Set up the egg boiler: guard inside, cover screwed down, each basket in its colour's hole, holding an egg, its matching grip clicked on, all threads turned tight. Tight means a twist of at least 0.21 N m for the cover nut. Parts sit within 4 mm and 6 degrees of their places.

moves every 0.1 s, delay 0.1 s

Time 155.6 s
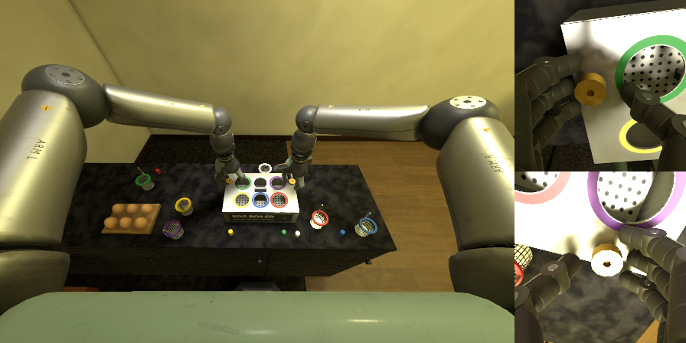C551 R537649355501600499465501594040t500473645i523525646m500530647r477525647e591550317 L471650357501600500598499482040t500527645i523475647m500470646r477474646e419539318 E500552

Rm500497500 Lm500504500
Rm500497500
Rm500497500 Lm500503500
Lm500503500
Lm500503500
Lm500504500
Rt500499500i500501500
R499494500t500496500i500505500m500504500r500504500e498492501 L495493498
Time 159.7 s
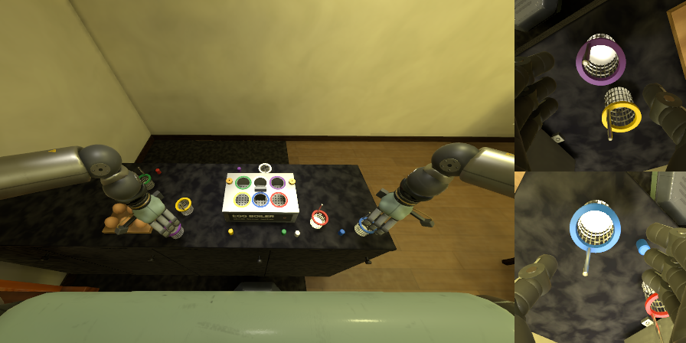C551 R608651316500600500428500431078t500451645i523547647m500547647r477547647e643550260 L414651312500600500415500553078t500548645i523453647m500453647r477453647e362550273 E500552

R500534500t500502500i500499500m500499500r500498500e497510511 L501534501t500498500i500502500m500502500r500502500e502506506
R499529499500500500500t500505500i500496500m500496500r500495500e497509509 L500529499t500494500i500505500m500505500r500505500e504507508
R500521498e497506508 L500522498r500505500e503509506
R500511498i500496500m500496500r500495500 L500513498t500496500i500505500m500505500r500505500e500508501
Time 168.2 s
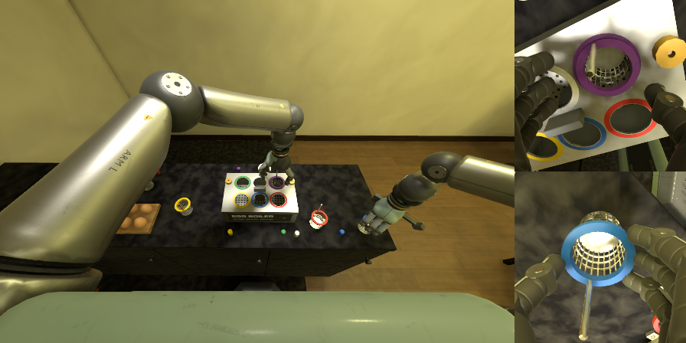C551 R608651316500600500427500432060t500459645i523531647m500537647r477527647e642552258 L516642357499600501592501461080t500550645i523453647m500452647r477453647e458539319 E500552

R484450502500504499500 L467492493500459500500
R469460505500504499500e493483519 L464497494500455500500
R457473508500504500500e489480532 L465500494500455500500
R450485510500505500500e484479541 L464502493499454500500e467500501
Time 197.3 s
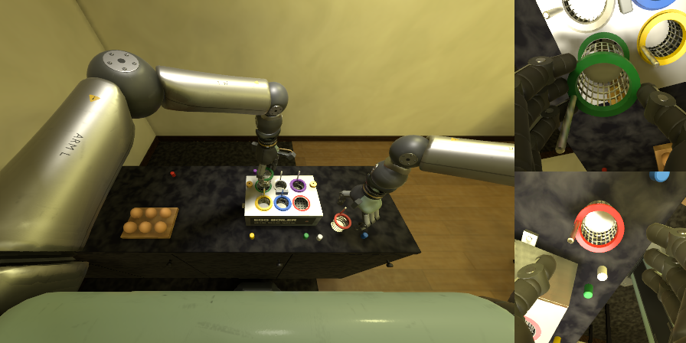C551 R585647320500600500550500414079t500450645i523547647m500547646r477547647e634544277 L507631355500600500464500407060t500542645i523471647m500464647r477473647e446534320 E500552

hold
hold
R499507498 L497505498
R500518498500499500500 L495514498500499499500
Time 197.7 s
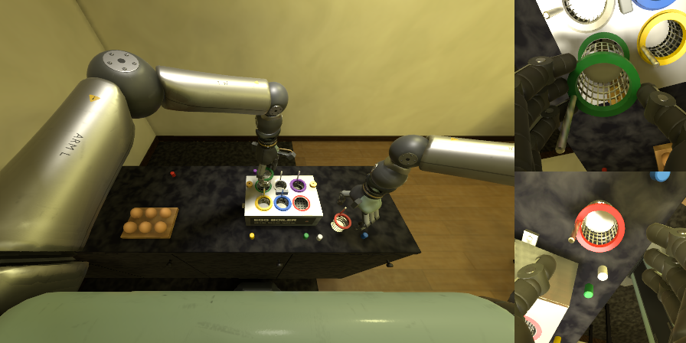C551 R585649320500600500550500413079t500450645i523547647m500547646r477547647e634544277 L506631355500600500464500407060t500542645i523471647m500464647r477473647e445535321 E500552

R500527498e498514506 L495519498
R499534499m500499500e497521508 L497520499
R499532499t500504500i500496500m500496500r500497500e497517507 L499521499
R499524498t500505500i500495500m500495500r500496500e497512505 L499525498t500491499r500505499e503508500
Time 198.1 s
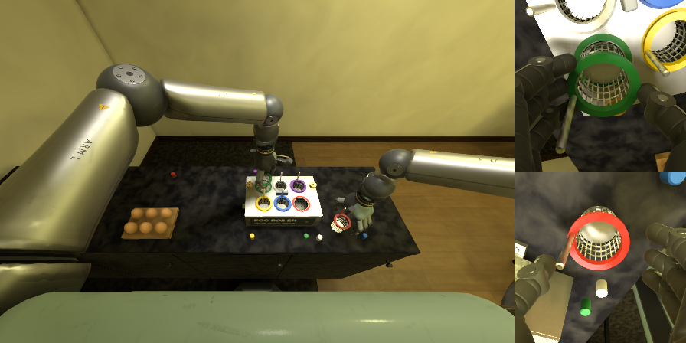C551 R586662320500600500551500414077t500451645i523547647m500546646r477547647e633552280 L505641355501600500464500407060t500542645i523471647m500464647r477473647e445540321 E500552

R499514498m500495500 L499525498t500496500i500503500m500502500r500502500e505512501
R499506498t500503500i500495500m500495500r500496500 L498521498t500501500i500499500m500499500r500499500
Rt500503500i500495500m500495500r500496500 L498514498
Rt500504500i500495500m500495500r500495500 Lt500501500i500499500m500499500
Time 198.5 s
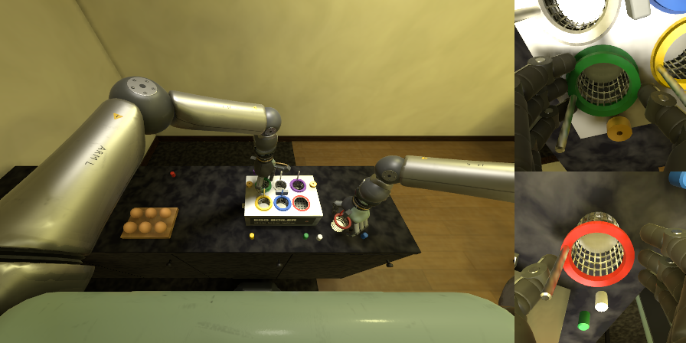C551 R585665320500600500551500414067t500455645i523540647m500540646r477542647e633553281 L505649355501600500465500406063t500544645i523470647m500463647r477471647e446545322 E500552

Rt500505500i500495500m500495500r500495500 L499501499t500501500i500499500m500499500r500499500
Rt500505500i500495500m500495500r500495500 Lt500502500i500498500m500498500r500498500
Rt500499500i500495500m500500501r500495500 Lt500505500i500494500m500495500r500494500
Rt500499500i500495500m500501500r500495500 Lt500508500i500488500m500492500r500488500
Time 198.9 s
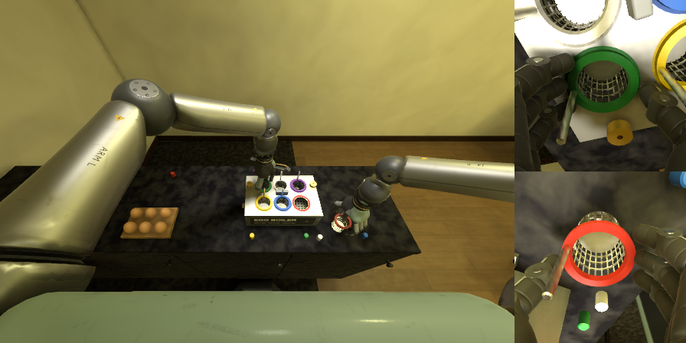C551 R585665320500600500551500414063t500457645i523535647m500538647r477536647e633553281 L505649355501600500465500407066t500545645i523468647m500461647r477469647e446545322 E500552

Ri500495500r500494500 L499501499t500508500i500485500m500492500r500484500
Ri500495500r500494500 Lt500505500
Ri500500499r500494500 Lt500501500
Ri500501500r500494500
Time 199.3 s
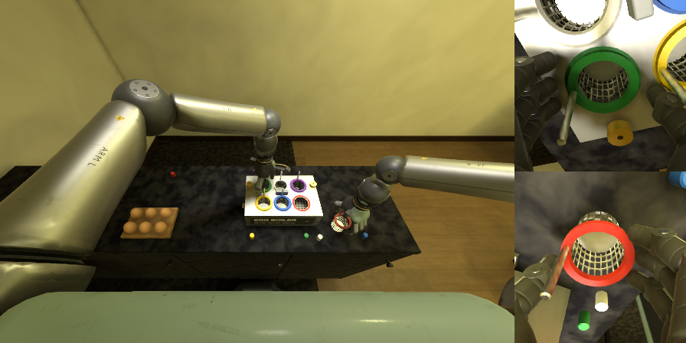C551 R585665320500600500551500414065t500456645i523532647m500538647r477530647e633553281 L505649355501600500465500407080t500552645i523454647m500454647r477455647e446545322 E500552

Rr500494500
Rr500494499 Lt500499500
Rt500502500i500499500m500499500r500498499
Rt500506500i500497500m500497500r500498499 Lt500499500
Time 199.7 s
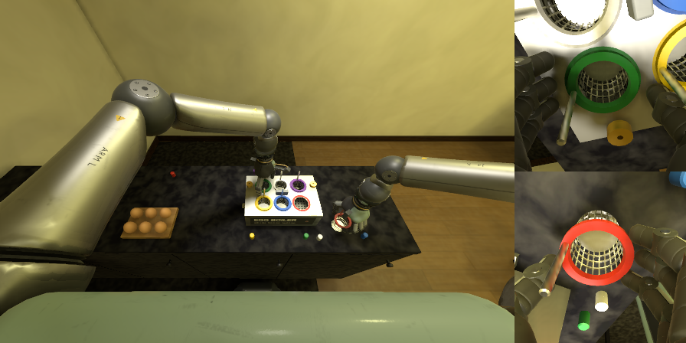C551 R585665320500600500551500414065t500456645i523533647m500538647r477525647e633553281 L505649355501600500464500407080t500551645i523453647m500454647r477454647e446545322 E500552

Rt500510499i500495499m500495499r500498499 Lt500498500
Rr500497499 Lt500497500
Rt500510499i500494499m500495500r500495499 Lt500498500
Ri500493499m500495500 L497500499
hold
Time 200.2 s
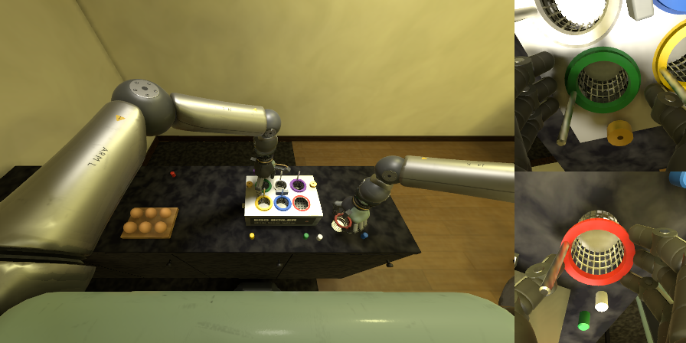C551 R585665320500600500551500414060t500459645i523532647m500536646r477525646e633553281 L505649355501600500464500407078t500549645i523453647m500454647r477454647e446545322 E500552

hold
hold
R499491499 L499492499
R499480499 L498481499500502500500
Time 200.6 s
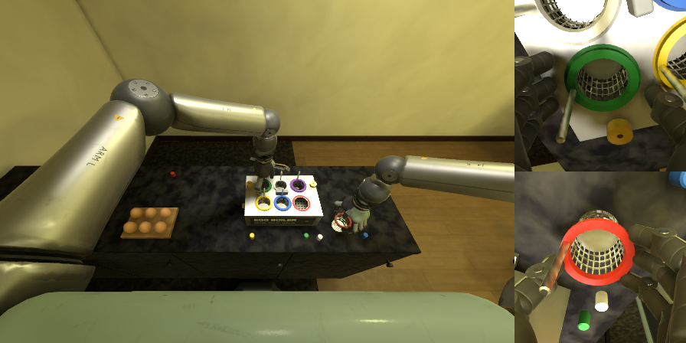C551 R585665319500600500551500414060t500459645i523532647m500536647r477524646e633553280 L505649355501600500464500407078t500549645i523453647m500454647r477454647e446544322 E500552

R500469499 L496470498500507500500
R498461499 L492464497500511500500
R495455500 L480465497500514500500e482469495
R490454502500501499500 L466472496500515500500
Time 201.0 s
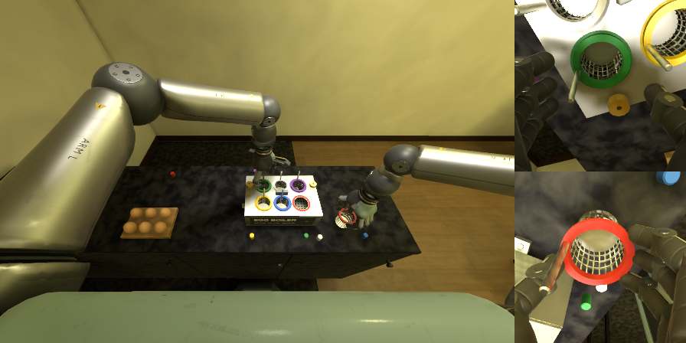C551 R585650320500600500551501414060t500459645i523532647m500536647r477524646e635547276 L502635354501600500453501412078t500549645i523453647m500454647r477454647e440534320 E500552

R478459506 L456487495499516500500
R466468509e481474527 L451502494499516500500
R458478513e474473535 L449510495500516500500
R454488514e468481539 L451513495500515500500
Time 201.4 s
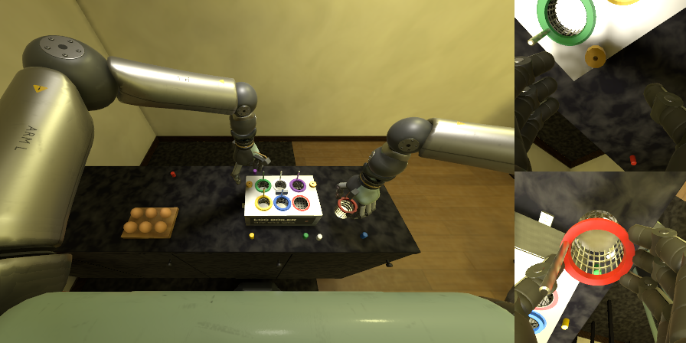C551 R574634323500600501550500413060t500459645i523532647m500536647r477524646e628538286 L483631353501600500433500426078t500549645i523453647m500454647r477454647e422529318 E500552

R451495513e465484539 L452514494500515500500
R452498512500501501500e459482537 L452514493500516500500
R456499511e462486531 L451514492500516500500
R463499509 L452513493500515500500
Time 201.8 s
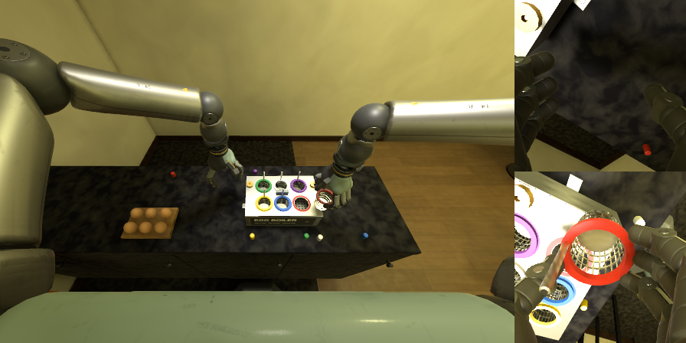C551 R554631329500600500549500413060t500459645i523532647m500536647r477524646e612531301 L463637350501600500417501444078t500549645i523453647m500454647r477454647e406529312 E500552

R472500506 L452513494500515500500e465509485
R482500505 L455513494500516501500e465517485
R491500502 L461512495500516501500e471515486
L468509496500515500500e478508487
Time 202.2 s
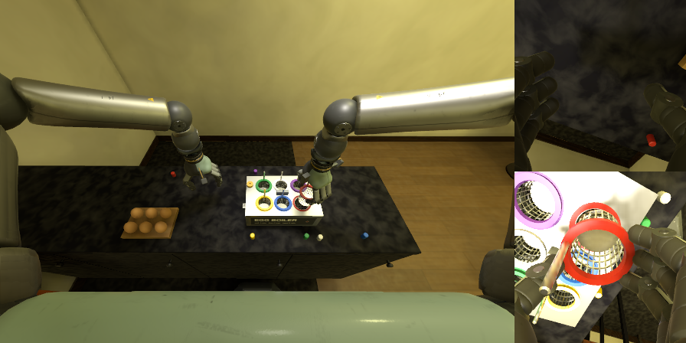C551 R544631332500600500549500413060t500459645i523532647m500536647r477524646e606530306 L445642348501600500407500462078t500549645i523453647m500454647r477454647e395534307 E500552

L478506497501511500500e486506491
L486505497500507501500e492505495
L494503498500504501500
hold
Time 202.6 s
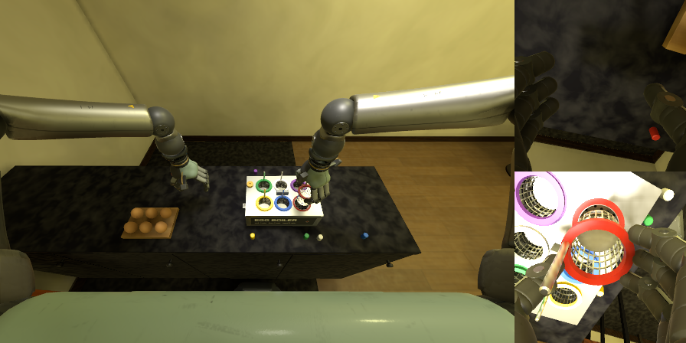C551 R543630332500600500549500413060t500459645i523532647m500536647r477524646e605530307 L433645347500600500402500480078t500549645i523453647m500454647r477454647e387537302 E500552

L500500499
hold
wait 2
R501501498 L501500499
R502501498 L502500499
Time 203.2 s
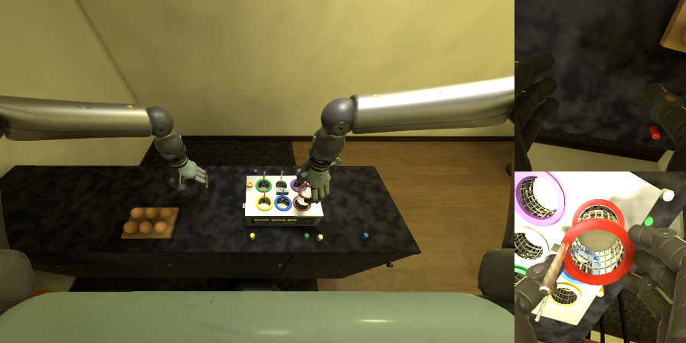C551 R543630332500600500549500413060t500459645i523532647m500536647r477524646e606530306 L433645347500600500402500480078t500549645i523453647m500454647r477454647e387537302 E500552

hold
R501501499
Rr500497500
hold
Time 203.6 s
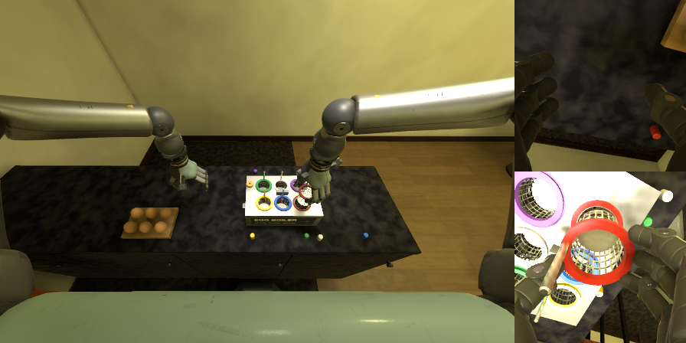C551 R544631332500600500549500413060t500459645i523532647m500536647r477524646e606530306 L433645347500600500402500480078t500549645i523453647m500454647r477454647e387537302 E500552

R499505499500496500500
R497512498500490500500
R497517498500488500500
R499519498500492500500
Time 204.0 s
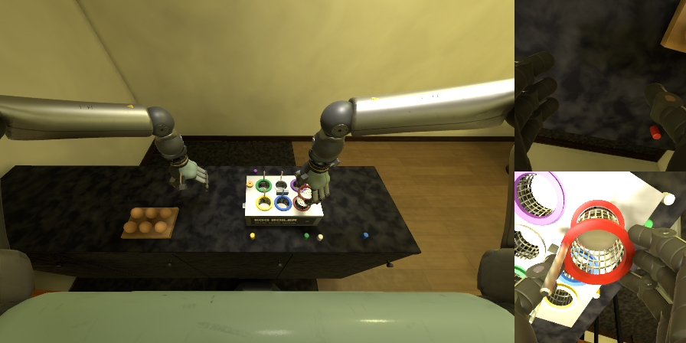C551 R543634332500600500558500418060t500459645i523532647m500536647r477525647e604533308 L433645347500600500402500480078t500549645i523453647m500454647r477454647e387537302 E500552

R500522498501497500500
R500525499
R500526498t500505500i500497500m500498500r500498500
R500523498t500501500i500499500m500500501r500499500e495510505
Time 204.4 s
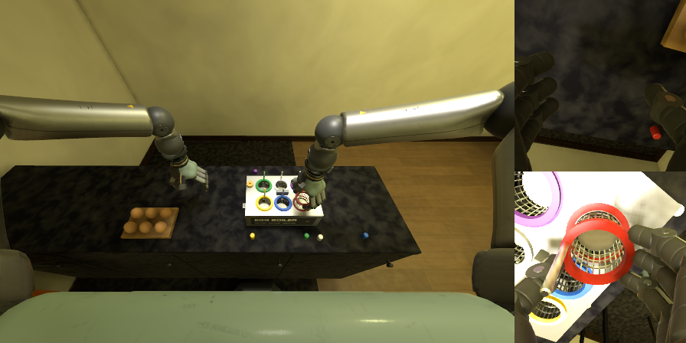C551 R543644332500600500561500421060t500459645i523532647m500536647r477525647e603539310 L433645347500600500402500480078t500549645i523453647m500454647r477454647e387537302 E500552

R500516499t500499500i500501500m500501500r500501500
Rt500499500
Rt500499500i500501500m500501500r500501500
Rt500499500i500501500m500502500r500502500
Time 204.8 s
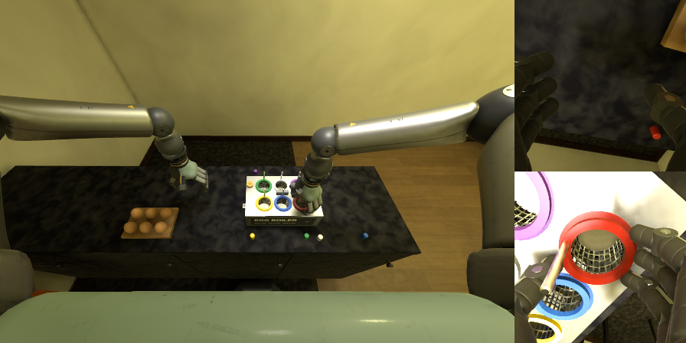C551 R543650331500600500561500421063t500457645i523534647m500537647r477526647e602541311 L433645347500600500402500480078t500549645i523453647m500454647r477454647e387537302 E500552

Rt500495500i500505500m500505500r500506500
Rt500492500i500511500m500508500r500512500
R500501499t500491500i500512500m500509500r500516500
Rt500494500m500505500r500515500
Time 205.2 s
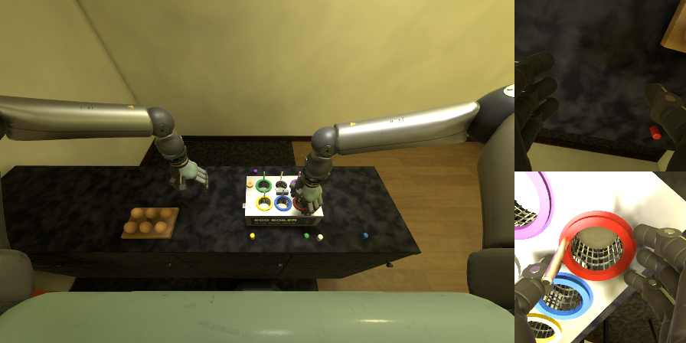C551 R543650331500600500561500421073t500452645i523540647m500543647r477533647e602541311 L433645347500600500402500480078t500549645i523453647m500454647r477454647e387537302 E500552

R500497499t500498499r500511499
R500488499t500501499
R501478499t500502500
R502469499t500502501
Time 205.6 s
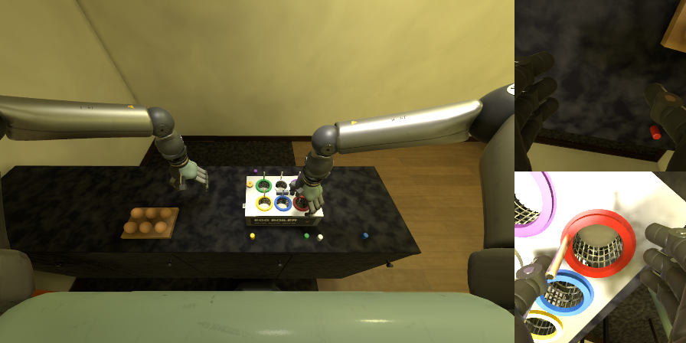C551 R542646331500600500561500421080t500449645i523546647m500546647r477546647e603538310 L433645347500600500402500480078t500549645i523453647m500454647r477454647e387537302 E500552

R507465498t500502500
R517465498
R528476499499501500500t500501500e521485480
R537498500e524497480
